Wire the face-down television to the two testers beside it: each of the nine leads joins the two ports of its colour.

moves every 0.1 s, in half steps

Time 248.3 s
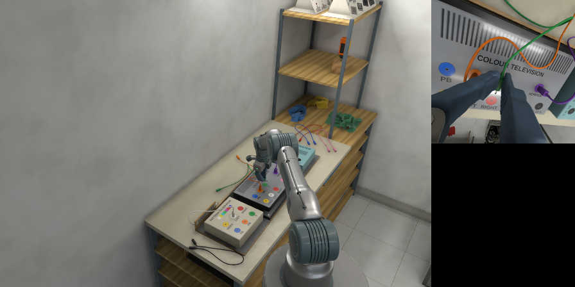C534 R554810626503599514556487582008e557696535

R500484493488488554500
R499484496494488549500
R500484496500490540500
R500488496502494525500
R500494496
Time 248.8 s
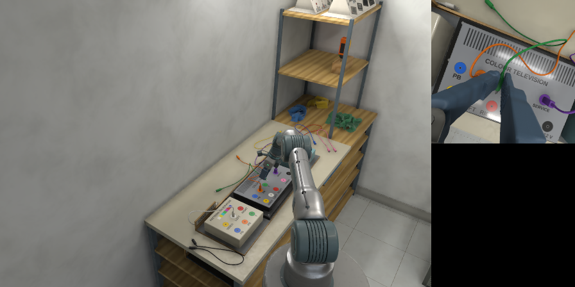C534 R554807626470595509550508586008e570699536

hold
hold
hold
R502496496
R502496496
R503494498
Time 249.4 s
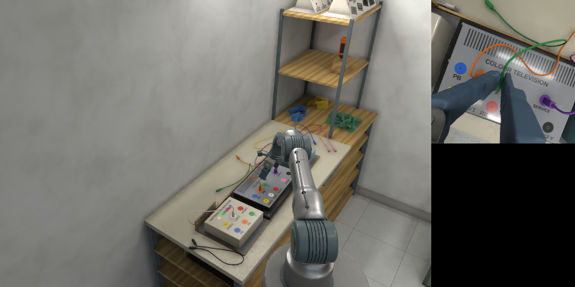C534 R554807626469595509550508586008e571699536

hold
R502496496
hold
hold
hold
R502494496504500507500
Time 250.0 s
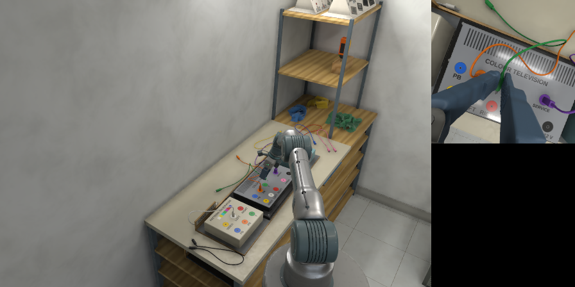C534 R554807626470595509550508586008e571699536

R505492497509500515500
R505488497517500525500
R503486498522500531500
R503482498524500535500
R502482496524498537500
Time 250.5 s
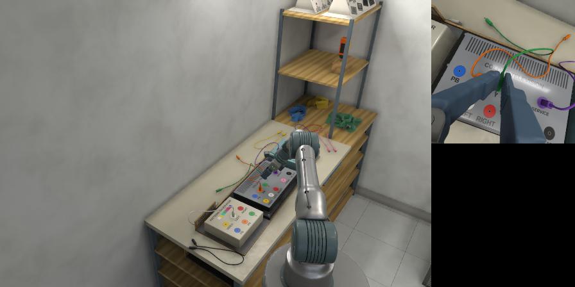C534 R555805626450584522548506587008e578694534

R503484498527498540500
R505488497528498544500
R503496498531498545500
R502500499531498547500
R502504499531498547500
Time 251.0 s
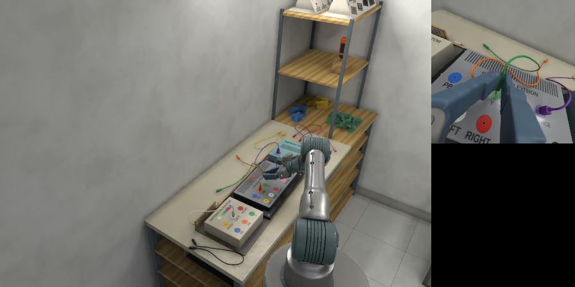C534 R555803626424553538546501589008e589703534

R504506498531500545500
R502506495525500536500
R502506495519500526500
R500502496
R499502496502500506500
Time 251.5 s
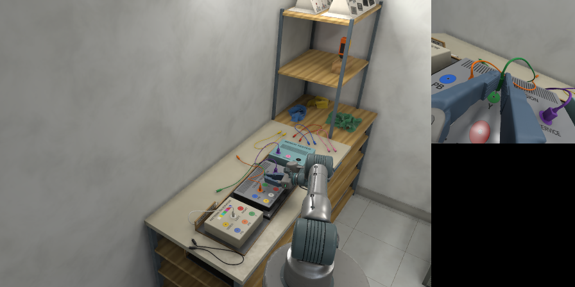C534 R556805626414523545546497589008e594721533

R499496498501500502500
hold
hold
R497506497
R495514498
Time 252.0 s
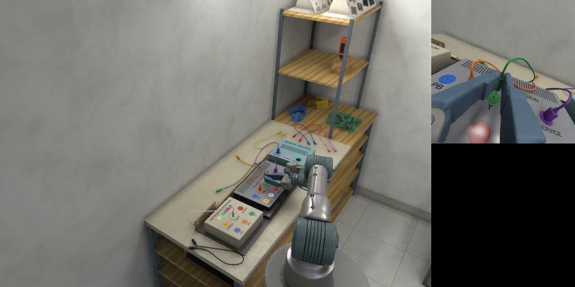C534 R556806626414523545546497589008e594722533

R496518499
R498514501
R499514498
R501508497
hold
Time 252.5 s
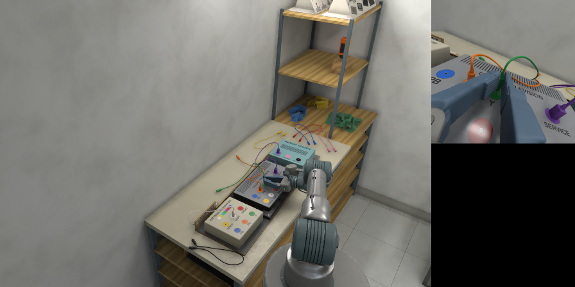C534 R555810626414522545546497589008e594727533

R499504496
hold
hold
R501508496
R502514495
R504518494
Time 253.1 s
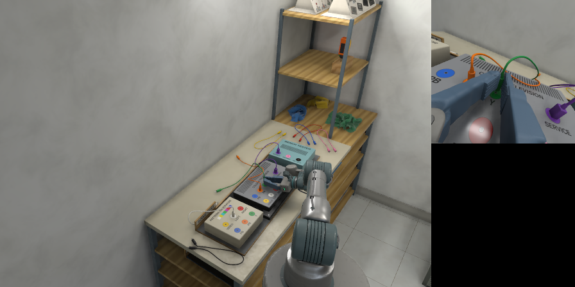C534 R555810626413522545546497589008e594728533

R506522494
hold
hold
hold
hold
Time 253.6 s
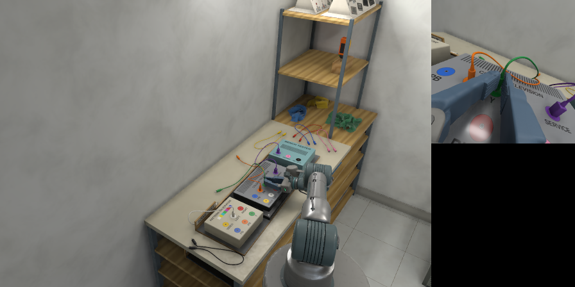C534 R556811626413520545546497589008e594731532

hold
R500520494
R500522494
hold
R500520494
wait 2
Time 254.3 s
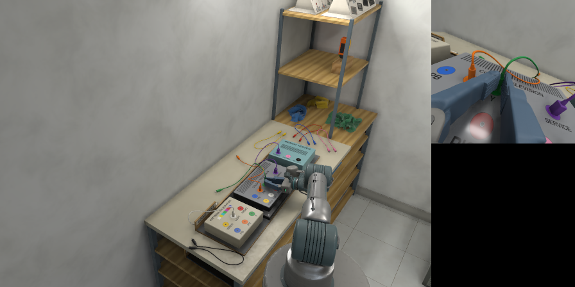C534 R557811626413520545546497589008e594731532

R500514494
R498510494
R498504494
R498498494499500496508
hold
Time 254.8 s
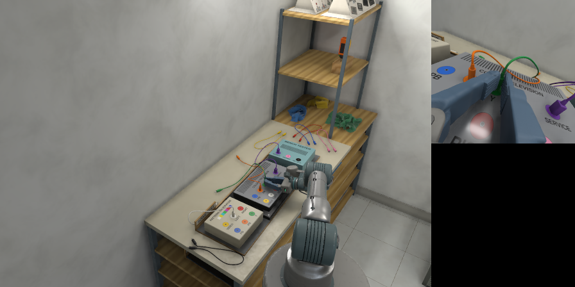C534 R557811626414522545546497589008e594730532

hold
R497496497
hold
R499488498
R500480500
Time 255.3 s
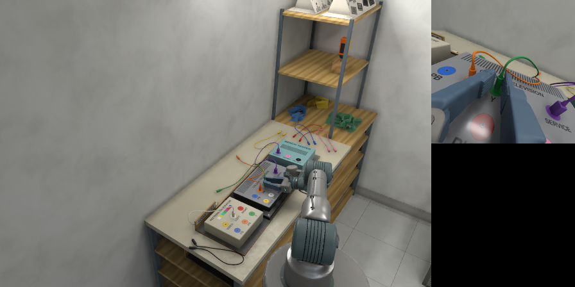C534 R556811626414522545546497589016e594728532

R498472501
R496472499
R492474503
R488482502
R490490501
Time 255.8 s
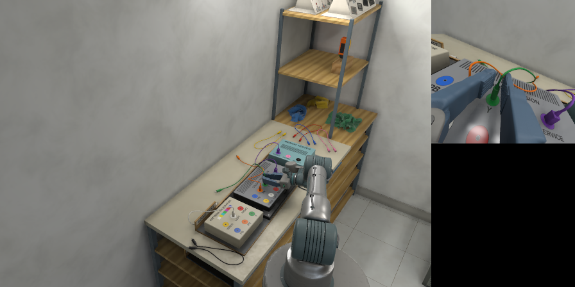C534 R554806627414523545546497589016e593722533

hold
hold
hold
R496494495
R493494492500500500484
R493494492
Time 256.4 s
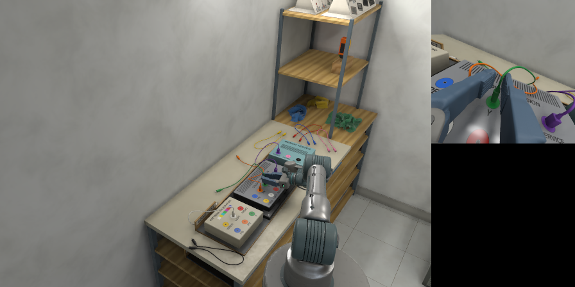C534 R553805627414523545546497589016e593721534

hold
hold
hold
hold
hold
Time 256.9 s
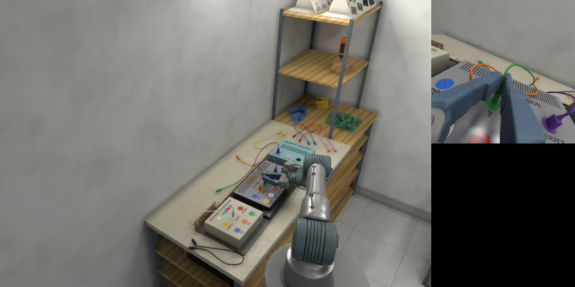C534 R553805627414523545546497589004e593721534

hold
R501498496
R503502495
R504510494
R504518494498500501500
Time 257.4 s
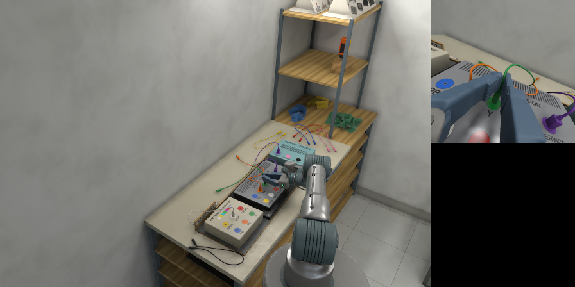C534 R553805627414522545546497589004e593722534

R503526495
R502532493
R502536493
R500530494
hold
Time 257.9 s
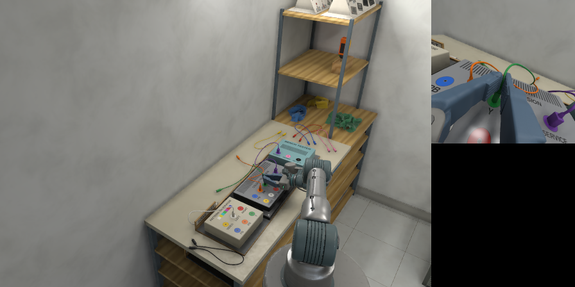C534 R554806627413521545546497589004e593726533

hold
R498510494
R498492494
R498488494
hold
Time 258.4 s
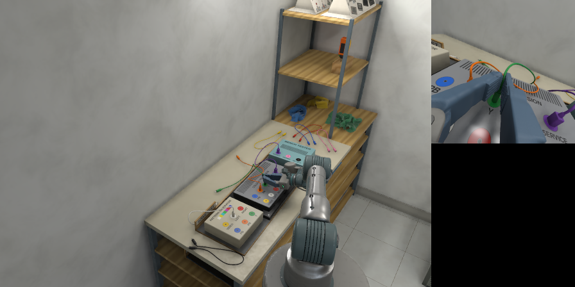C534 R554806627414523545546498589004e593722533

hold
hold
hold
hold
R501486496
hold
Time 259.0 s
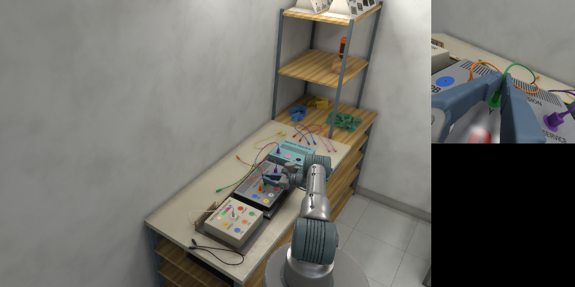C534 R553806627414523545546497589004e593721533

hold
hold
hold
hold
R501486496
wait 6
R501476496501500504500
R501470497
R501474497501498504500
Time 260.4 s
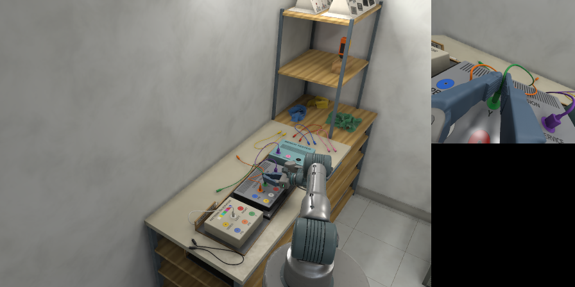C534 R553803626414521546546497589004e593719534

R501498497
R502510499
R502508499
hold
hold
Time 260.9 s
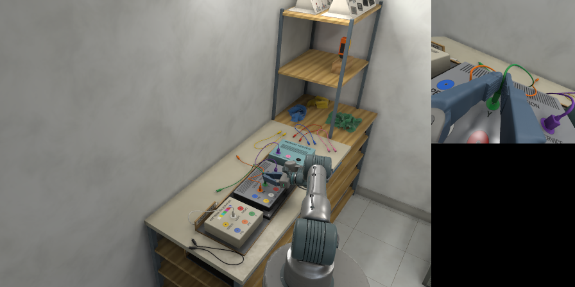C534 R554804627413521545545497589004e593722533

hold
R499508496
R499516496
R501522496
R501522496
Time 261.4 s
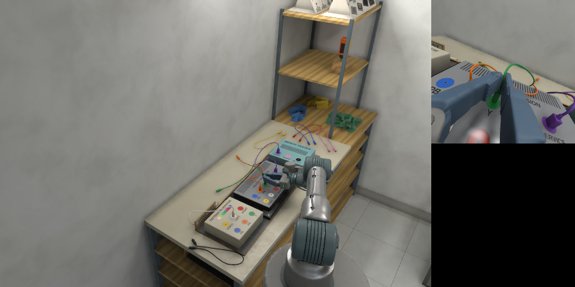C534 R554805627413520545545497589004e593724533

R499528496
R499532496
R499528496
hold
hold
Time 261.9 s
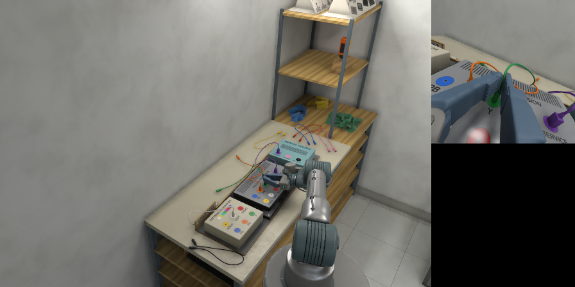C534 R554806627413519545545497589004e593727533

R499508496
R499492496
R499488496
hold
hold
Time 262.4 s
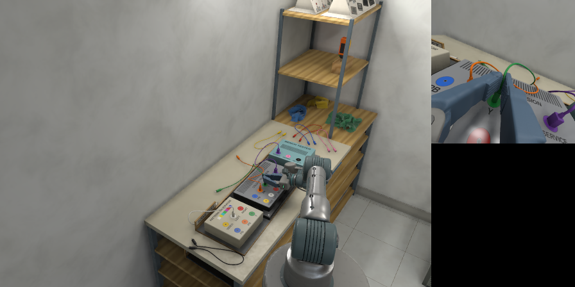C534 R554806627413521545545497589004e593724533

hold
hold
R501500496
R501510496
R501514496
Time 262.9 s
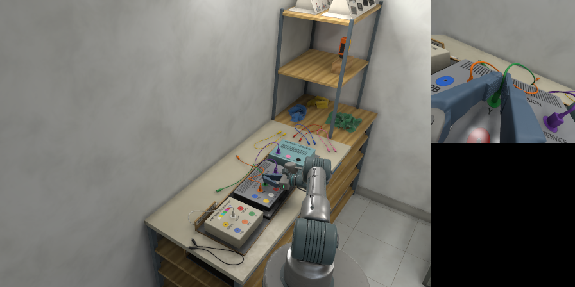C534 R554806627413520545545496589004e593724533

R501512496500502500510
R499506496
R501498496
R512486492
R527482486
